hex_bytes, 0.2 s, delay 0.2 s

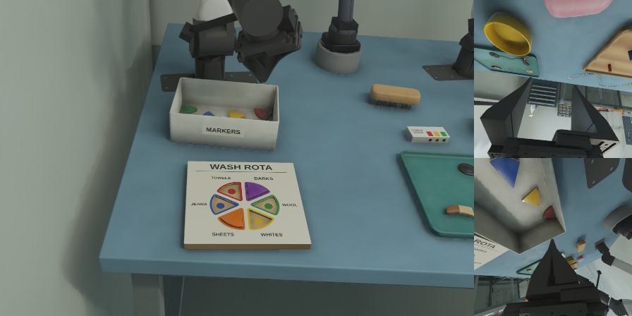R 67 390 706, 48 86 18, 13 -27 95, 0. L 628 363 716, -4 77 -64, 100 -1 -7, 75. Camera 484, 4 63 78, 100 -7 0

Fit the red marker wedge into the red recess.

88F80595D73D84F89EFF1800800800800800800000
